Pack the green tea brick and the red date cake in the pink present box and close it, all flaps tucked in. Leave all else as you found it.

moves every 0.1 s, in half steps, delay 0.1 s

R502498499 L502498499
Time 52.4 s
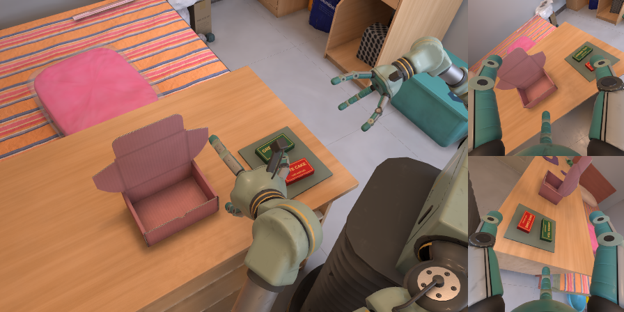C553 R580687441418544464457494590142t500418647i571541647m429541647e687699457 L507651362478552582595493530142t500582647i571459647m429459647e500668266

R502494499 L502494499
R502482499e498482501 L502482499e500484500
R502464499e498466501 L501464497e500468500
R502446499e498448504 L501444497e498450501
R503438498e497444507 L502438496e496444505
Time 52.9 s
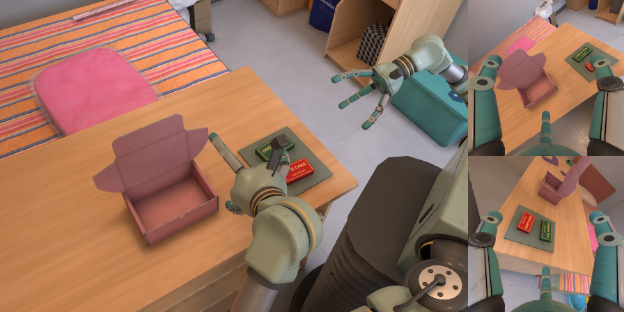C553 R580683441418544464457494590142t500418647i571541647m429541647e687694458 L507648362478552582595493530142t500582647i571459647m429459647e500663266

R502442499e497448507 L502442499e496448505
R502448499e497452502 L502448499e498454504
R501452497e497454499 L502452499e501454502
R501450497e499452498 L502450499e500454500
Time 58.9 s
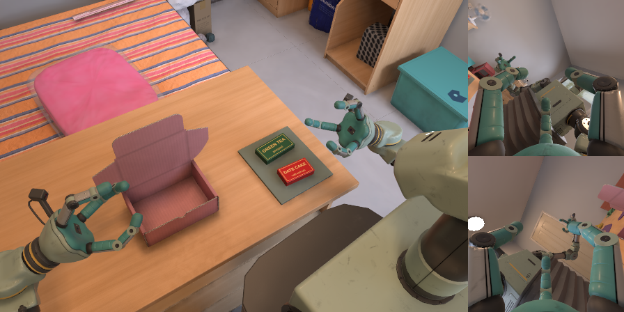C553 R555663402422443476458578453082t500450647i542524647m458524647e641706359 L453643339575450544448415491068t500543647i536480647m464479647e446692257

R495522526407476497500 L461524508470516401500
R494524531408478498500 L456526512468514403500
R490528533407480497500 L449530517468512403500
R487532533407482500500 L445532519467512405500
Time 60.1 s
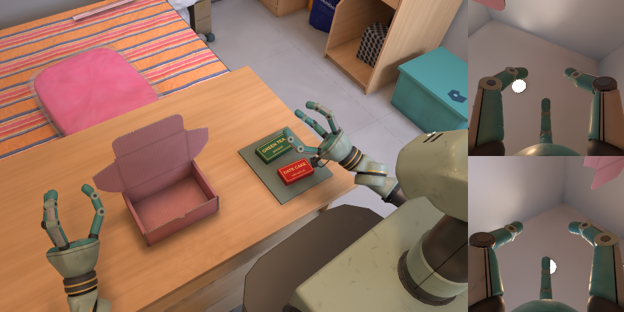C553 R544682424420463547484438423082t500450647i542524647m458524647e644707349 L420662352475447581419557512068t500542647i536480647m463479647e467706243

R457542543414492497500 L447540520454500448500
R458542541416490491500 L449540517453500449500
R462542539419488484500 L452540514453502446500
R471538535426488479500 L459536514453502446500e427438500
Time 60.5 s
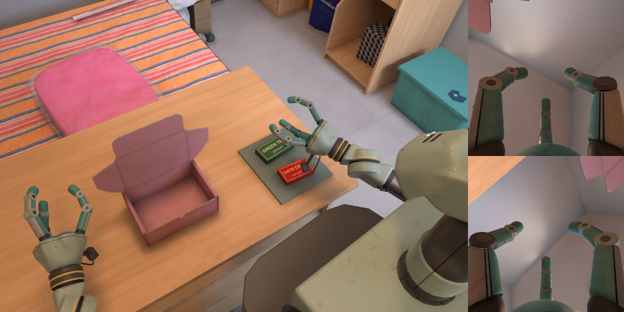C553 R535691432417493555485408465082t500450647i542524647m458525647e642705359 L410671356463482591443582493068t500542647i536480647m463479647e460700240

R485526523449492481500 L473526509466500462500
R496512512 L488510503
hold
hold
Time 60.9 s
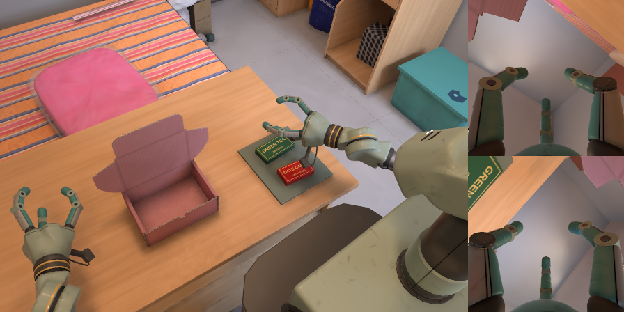C553 R532696436415516550477403491082t500450647i542524647m458525647e644696374 L405676358463507592461590478068t500542647i536480647m463479647e451692240

R502496497500500500500 L502496497500500500500
R500500500496500499500e495502506 L500500500496500495500
R493512510473496489500e493476542 L491514506482502471500
R485524519447494480500e491444584 L482528511467504447500
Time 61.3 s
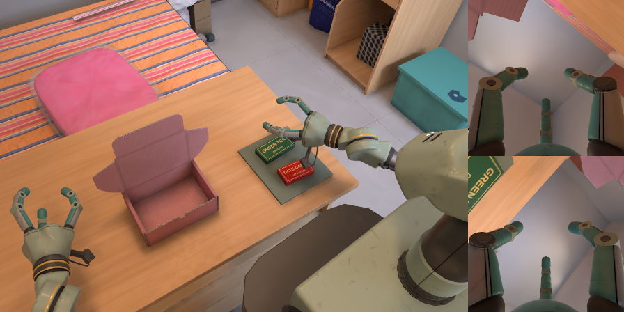C553 R532696436415517549476403493082t500450647i542524647m458525647e644696374 L405676358463509592463590477068t500542647i536480647m463479647e451692240

R486522522435492473500e490416608 L480534510459504431500
R491516518435492473500e488410604 L486534505459506431500
R499508512440490477500e486418587 L497528498463510436500
R502506507443490482500 L502522491465514443500
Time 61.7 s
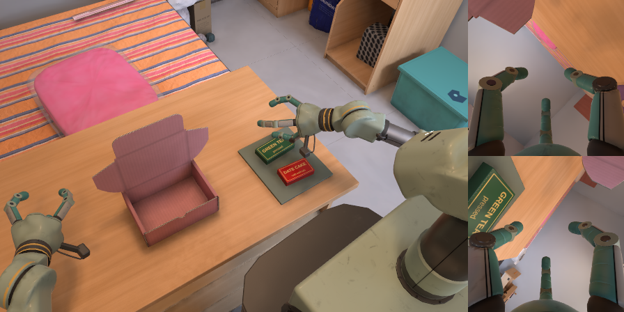C553 R529702440418549530460414531082t500450647i542524647m458525647e642681393 L402685360479546586503589454068t500542647i536480647m463479647e436674243

R504512501445488483500 L508518489469518449500
R505518496445488486500 L510516487471524453500
R506526495445486486500 L514514485476532456500
R509534492446484489500 L519514485482538458500
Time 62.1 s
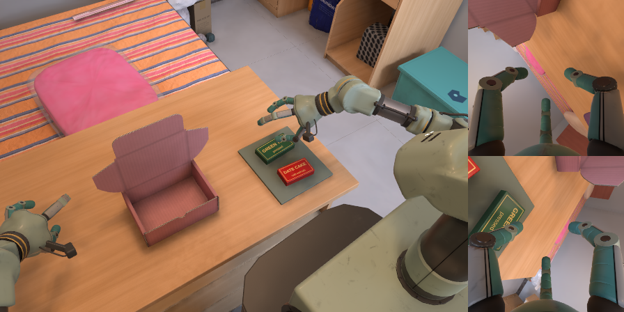C553 R530705439422562509451430552082t500450647i542524647m458525647e639674400 L404689358503562578520576438068t500542647i536480647m463479647e431666247

R510534490450482492500 L522512484488540463500
R513532487456484494500 L523510483493538470500
R511522486462486496500 L521506483498534476500
R510516487471488498500 L518502483502530481500
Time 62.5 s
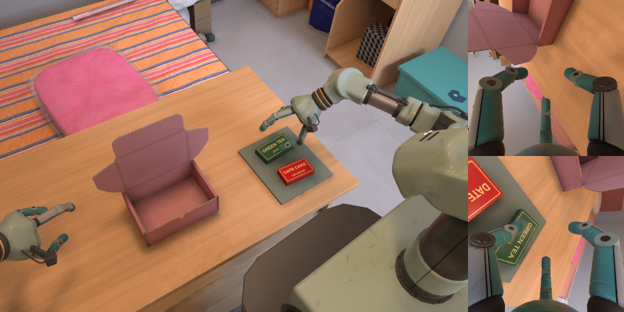C553 R532712437426565482441451564082t500450647i542524647m458525647e633673404 L408691355534564569519567428068t500542647i536480647m463479647e428664256

R507508490477490500500 L514500488502524484500
R505506494484492501500 L509498492501518488500
R502502497490494500500
hold
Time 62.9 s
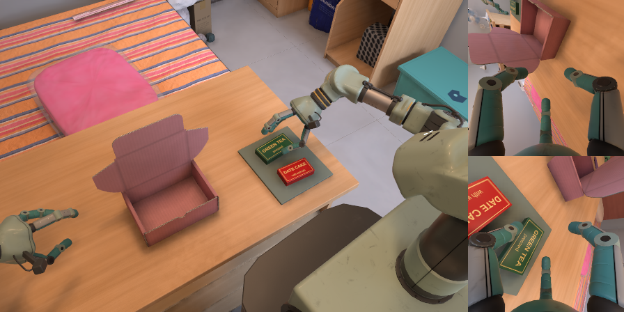C553 R533714435428561468437460567082t500450647i542524647m458525647e628673406 L411692353550559563515566427068t500542647i536480647m463479647e427664262

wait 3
R501498498
R502498497 L502496497
R502496497
hold
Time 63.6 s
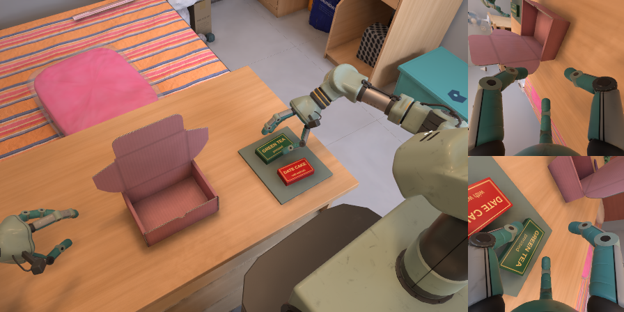C553 R533714435428561467437461567082t500450647i542524647m458525647e627673406 L411692353550559563515566426068t500542647i536480647m463479647e427664262

hold
L503496500
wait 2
R501510498
R502522501
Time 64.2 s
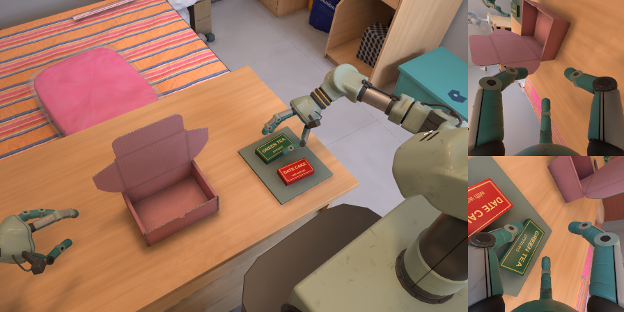C553 R533714435428561468437461567082t500450647i542524647m458525647e628673406 L411691353550559563515566426068t500542647i536480647m463479647e427663262

R502542501500498500500
R500548503
R502546501
R502532501
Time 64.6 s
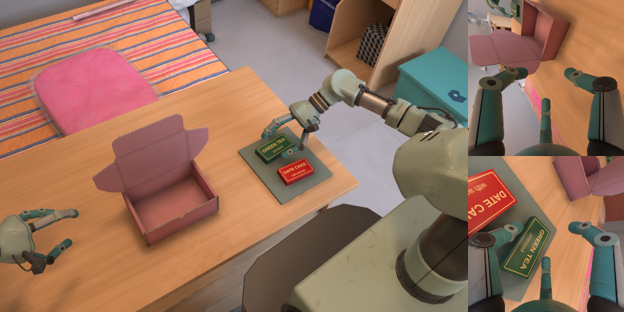C553 R533721436428561467436461566082t500450647i542524647m458525647e624677405 L411691353550559563515566426068t500542647i536480647m463479647e427663262

hold
hold
R501500498
hold
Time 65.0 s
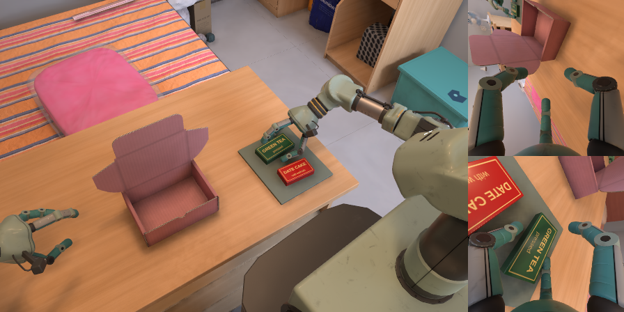C553 R533724436428561467436461566082t500451647i542524647m458525647e624678404 L411691353550559563515566426068t500542647i536480647m463479647e427663262

hold
Rt500508500i493496500m507496500
Rt500512500i490494500m510494500
Rt500512500i490494500m510494500
Rt500503499i496498499m504498499
Rt500508498i489493497m513492497
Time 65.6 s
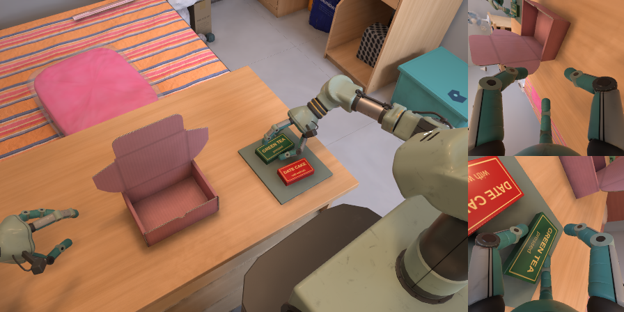C553 R533725436428561467436461566065t500460647i534520647m464521647e623678404 L411692353550559563515566426068t500542647i536480647m463479647e427663262

Rt500518494i478487491m524485491
Rt500525492i473484488m530481487
Ri481489491m525480488
Rt500525492i490495496m521476489
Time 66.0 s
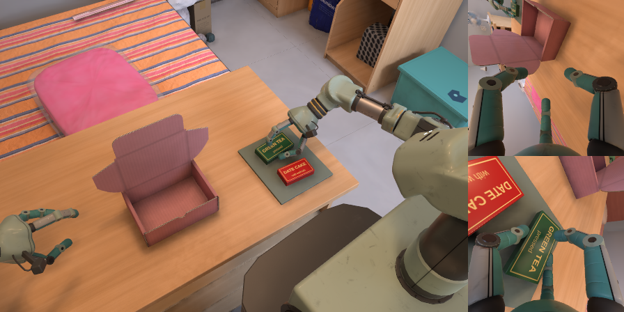C553 R533725436428561467436461566041t500462646i511506638m475524645e624678404 L411691353550559563515566426068t500542647i536480647m463479647e427663262

Rt500520495i503502504m510475494
Rt500515497i510506507m504477497
Rt500511498i514508507m500480498
R501494498t500509498i513507505m500485498
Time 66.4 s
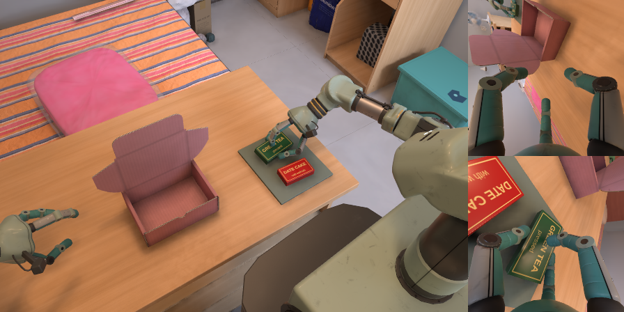C553 R533725436428561467436461566041t500462646i510506639m474524646e624678404 L411691353550559563515566426068t500542647i536480647m463479647e427663262

R501488498t500508498i510506503m502489498
R498476496i507504502m505491498
R495460494t500511498i501500500m511489497
R484448485t500514497i493496498m517486495
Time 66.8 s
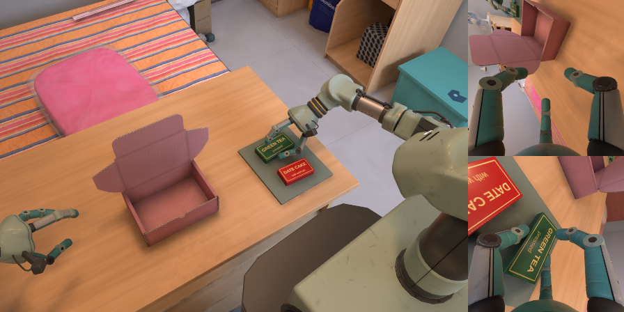C553 R533723436428561467436461566055t500461647i523514644m465520647e624678404 L411691353550559563515566426068t500542647i536480647m463479647e427663262

R471438473t500516495i490494496m519484493
R452438454501502498500t500516496
R435442437501504498500t500514496i498499499m514484494
R421452422501506498500t500511497i504502502m510485496
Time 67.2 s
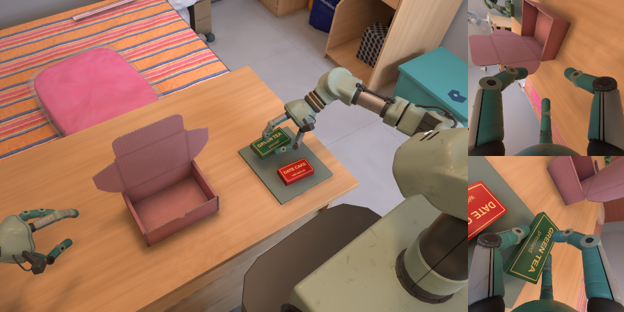C553 R528713432428562467436461566047t500462646i516509641m468522647e625674406 L411691353550559563515566426068t500542647i536480647m463479647e427663262

R411458415t500509498i507504503m507486497
R404464414501506498500t500508498i507504503m506488498
R399468418i505503502m506489498
R394474422501506498500t500510498i501501500m509488497
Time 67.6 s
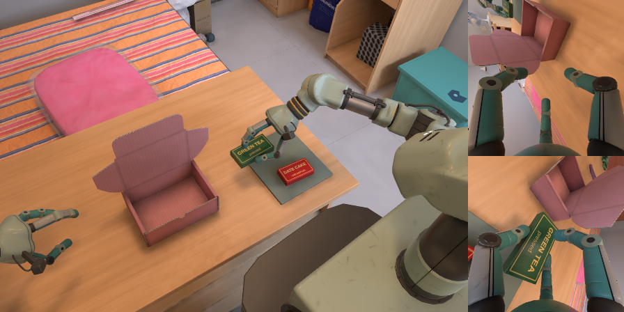C553 R510706416428563471438461568053t500461647i522512644m466520647e617675408 L411691353550559563515566426068t500542647i536480647m463479647e427663262

R390480426t500512497i498499499m512487496
R388484432500504500500t500513497i496498498m513486495e393520499
R387486437500504500500e386520491
R390492439
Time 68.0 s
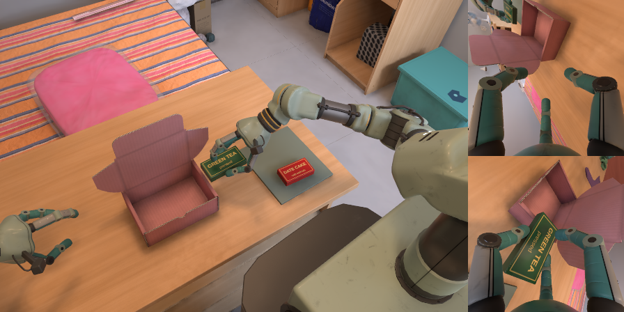C553 R490702403428564473440461570052t500462647i520512643m466520647e599678408 L411692353550559563515566426068t500542647i536480647m463479647e427663262

R392494440501504498500t500512497m512486496
R403500446
R415502453t500511498i501500501m511487497
R435504463 L504496498
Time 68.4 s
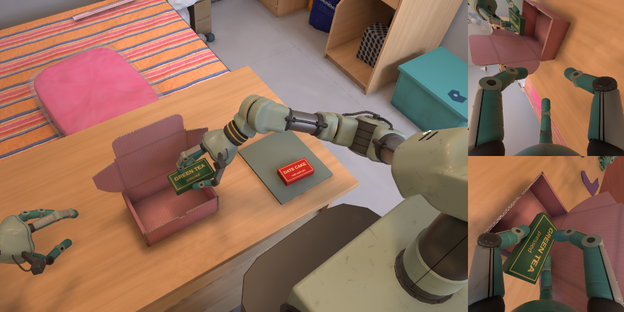C553 R471702392428564474440462571051t500462647i519511643m466520647e580679405 L411692353550559563515566426068t500542647i536480647m463479647e427663262

R454500475i501501501
R474500485m510487496
Rt500510498i502501501m509488497
R500498497t500509498i503501501m508489497
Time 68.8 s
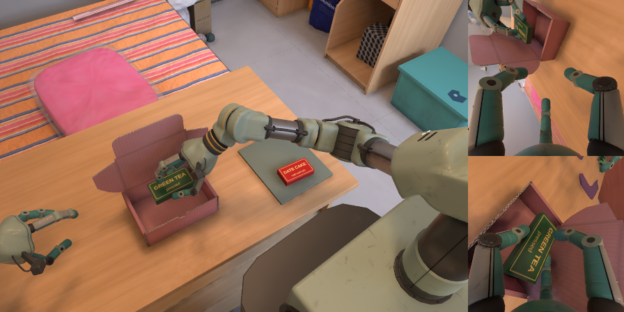C553 R462703388428564474441462571052t500462647i520512644m466520647e574680403 L411692352550559563515566426068t500542647i536480647m463479647e427663261

Ri503502501
Rt500508498m507490497
hold
Rt500509498i500500499m509489497
Rt500511497i498499499m512488496
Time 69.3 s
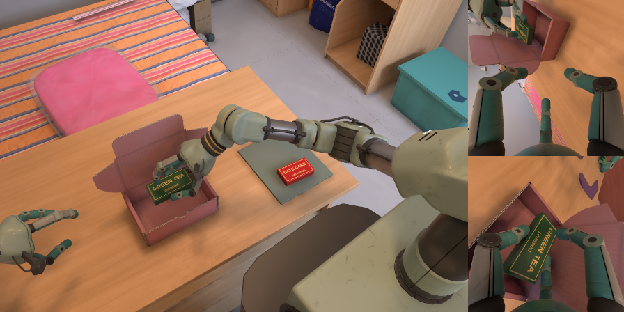C553 R462703388428564474441462571054t500461647i523514645m465520647e574680403 L411692352550559563515566426068t500542647i536480647m463479647e427663261

R504496501t500512497i496498499m513487496
Ri496498499m514486495
Rt500512497i497498499
hold
Rt500511497i501500500m512487496
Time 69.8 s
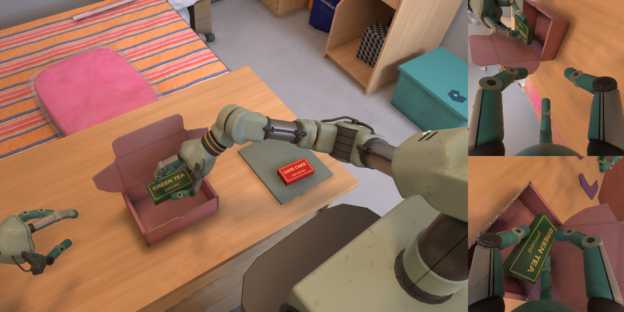C553 R462703388428564474441462571051t500462647i519511643m466520647e574680403 L411692352550559563515566426068t500542647i536480647m463479647e427663261

Rt500510498i502501501m511488497
Ri503501501m510488497
R501504498i502501501
R497512498501500498500m510489497
R491530496501500496500
R486542495502500494500
R484556495503500492500
